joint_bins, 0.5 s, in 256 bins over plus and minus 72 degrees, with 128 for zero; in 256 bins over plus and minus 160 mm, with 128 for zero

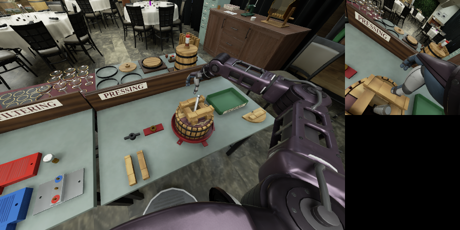R joints 80 59 -80 91 78 -54 27, 581 -242 1048, -2 17 -99, 98 18 1, 56, tips 13 5 105, 20 73 105, 6 74 105, -8 34 56, -18 33 50. Torso joints 731. Base. Head -14 52. Camera 125 -22 1446, 60 -15 -78, -25 -97 0

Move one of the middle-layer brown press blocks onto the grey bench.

118 133 127 129 126 138 125 176 128 128 128 128 128 128 128 128 128 128 128 128 128 128 128 128 128 128 128 128 128
